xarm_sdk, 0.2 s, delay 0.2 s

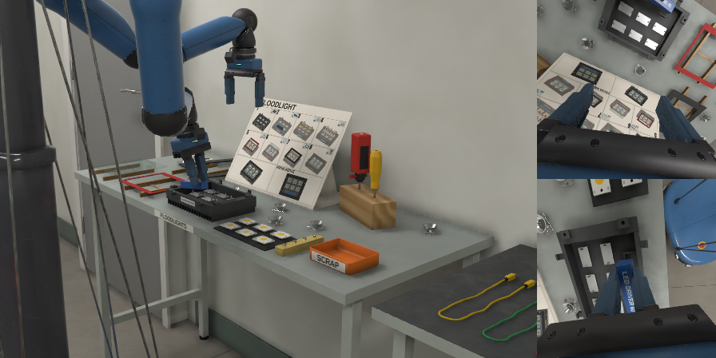R 432 -10 99, 9 -20 -98, -96 23 -14, 21. L 624 -21 292, 0 0 -100, 0 100 0, 94. Base. Camera -870 -1159 557, 79 56 -26, 58 -82 0
right.set_servo_cartesian([431.9, -9.7, 99.0, -171.9, -9.9, -105.1])
right.set_gripper_position(194)
left.set_servo_cartesian([624.3, -21.1, 292.2, -180.0, 0.0, -180.0])
left.set_gripper_position(850)
base.move(0.0, 0.0, 0.0)

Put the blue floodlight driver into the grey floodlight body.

right.set_servo_cartesian([431.2, -10.0, 93.8, -171.8, -9.7, -105.1])
right.set_gripper_position(100)
left.set_servo_cartesian([624.3, -21.5, 292.2, -180.0, 0.0, -180.0])
base.move(0.0, -0.1, 0.0)
